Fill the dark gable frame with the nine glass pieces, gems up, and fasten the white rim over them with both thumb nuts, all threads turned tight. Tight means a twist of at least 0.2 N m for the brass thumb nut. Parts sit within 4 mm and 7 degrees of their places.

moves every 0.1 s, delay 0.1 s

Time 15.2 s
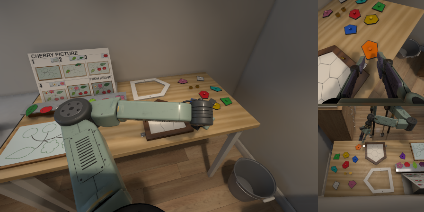C541 R550616355530577557577516438032e441572318

R508501515487500508500
R509501516482500509500
R510501517479500511500
R511502517478500512500
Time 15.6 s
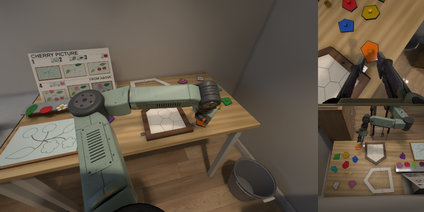C541 R554617361520590539575511435032e450568323

R511505517478500512500
R509509515479499511500
R506514511482499509500
R503517506488500506500
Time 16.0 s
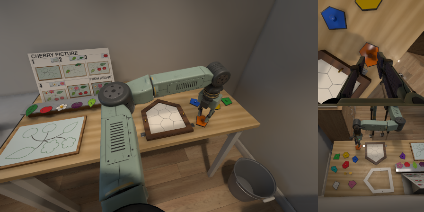C541 R558619368504600509574502433032e468566331

R501516502494500503500
R500513501498500501475
R500507500
hold
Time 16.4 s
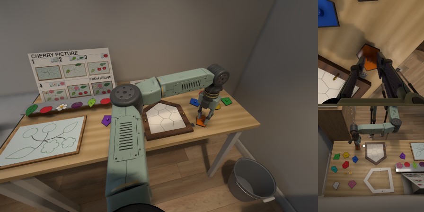C541 R558625369500600500574500433028e475569333

hold
hold
hold
hold
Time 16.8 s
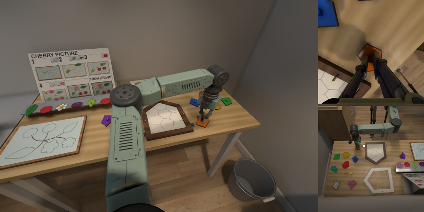C541 R558626369500600500574500433013e475569333

hold
R500489500500501500500
R497477500500503500500
R484469501500508500500
R469470501500513500500e475491492
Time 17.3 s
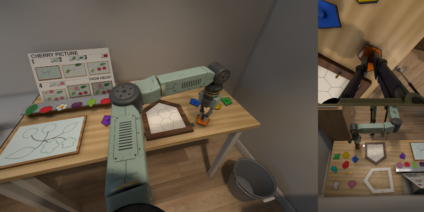C541 R558621369501600500573500431013e475567333

R455480501500518500500
R446491502500521501500
R443498502499523501500
R442500502499524501500
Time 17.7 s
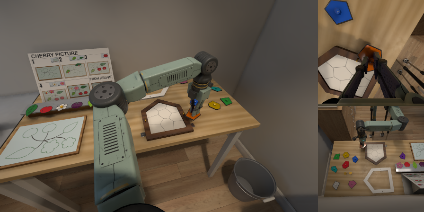C541 R541612370501600501554501416013e461565328

R442500502500525500500
R441500502500525500500
R443501501499523501500e463501474
R444503501499521501500e467494473
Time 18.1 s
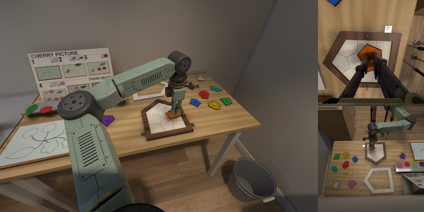C541 R517612370501600501522501402013e443567319

R455510501500517501500e474497477
R468518501500513500500
R484519501500507500500
R494516500
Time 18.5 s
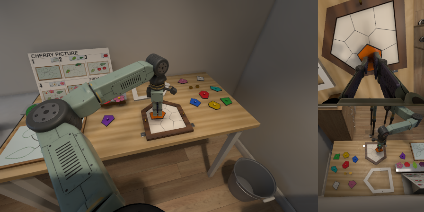C541 R498616371501600500496500400013e432567310

R500508500
hold
hold
hold
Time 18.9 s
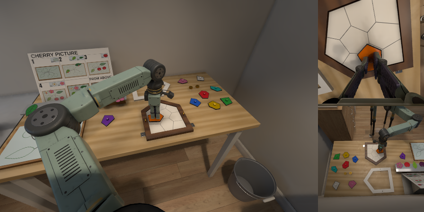C541 R496620371500600500494500400013e431569309

R500500499
R500501498
hold
R500502499
R500503500
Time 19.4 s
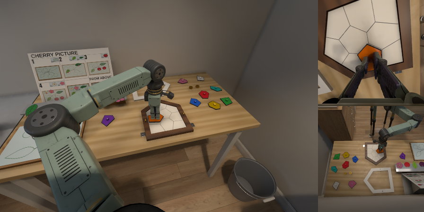C541 R496621370501600500495500400013e431569309

R500503500
R499503500
R499503499
R499502499
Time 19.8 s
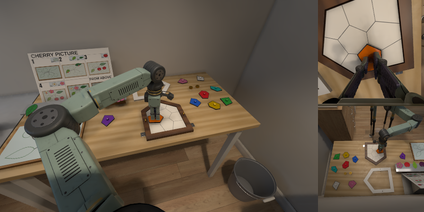C541 R496622370500600500495500400013e430570308

hold
hold
R500500500500500500519
hold
hold
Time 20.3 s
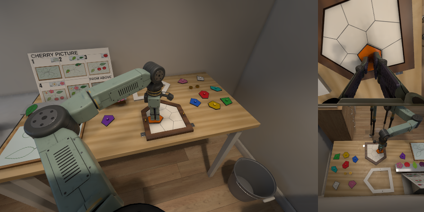C541 R496623370501600500494500400014e430570308

hold
hold
hold
hold
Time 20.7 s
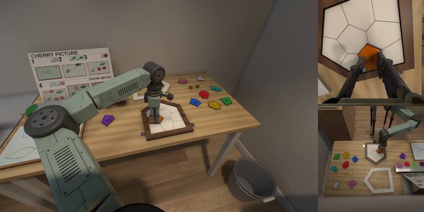C541 R496623370501600500495500400032e430570308

hold
R499490500501499500500
R497479500502497501500
R486472497505492502500
R472472494509486504500
R460481492513480504500
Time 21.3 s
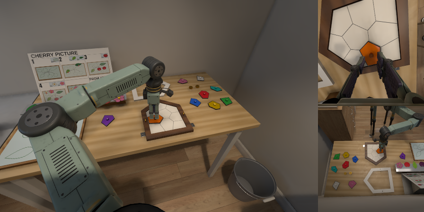C541 R494615370499600504500504400032e429566306

R453490490515477504500
R451497490516476502500e470500454
R452499490517476501500e473505454
R453499490518477500500
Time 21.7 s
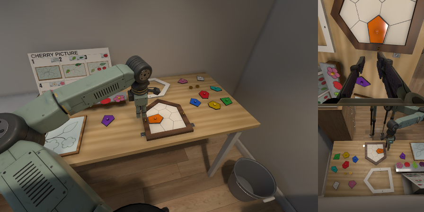C541 R476610366490597522529524407032e418562290

R454500490518478500500
R453500490519478499500
R452500490519479497500
R453501490518481496500
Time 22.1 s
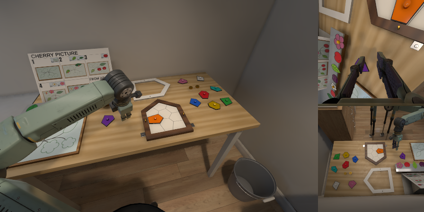C541 R456610362480588542556546431032e408566269

R457504490516484496500
R468509493512489497500
R481511496507493498500
R492511498504496499500
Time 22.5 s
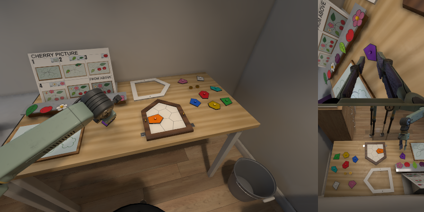C541 R439612358474578556572555458032e404575250

R497508499
R500504500
hold
hold
